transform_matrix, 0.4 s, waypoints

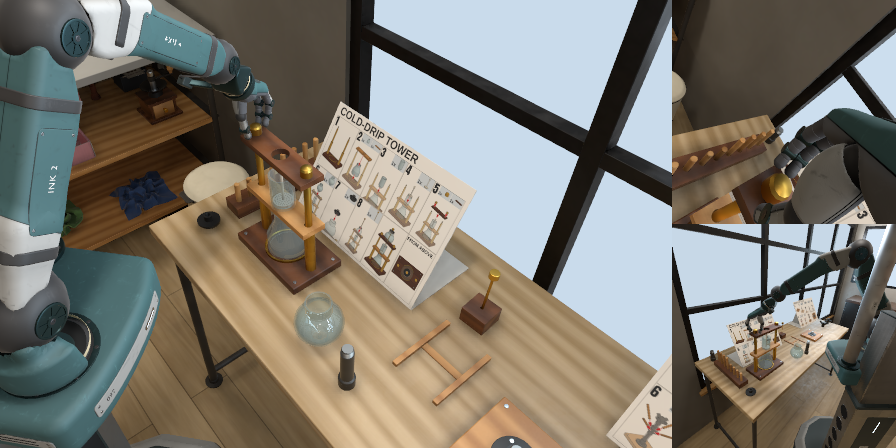R 196 584 314, 0 0 -100, 25 97 0, 39, tips 15 20 124, 21 74 125, 4 74 125. Base. Camera 529 -365 993, -12 71 -70, 99 17 0
matrix: -0.967 0.254 -0.003 0.196 0.254 0.967 -0.002 0.584 0.002 -0.003 -1.000 0.314; gripper: 0.039; thumb: 0.015 0.020 0.124; index: 0.021 0.074 0.125; middle: 0.004 0.074 0.125
base: 0.000 0.000 0.000

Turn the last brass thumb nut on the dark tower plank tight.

matrix: -0.972 0.234 -0.001 0.180 0.234 0.972 -0.003 0.568 0.001 -0.003 -1.000 0.315; gripper: 0.040; thumb: 0.015 0.019 0.124
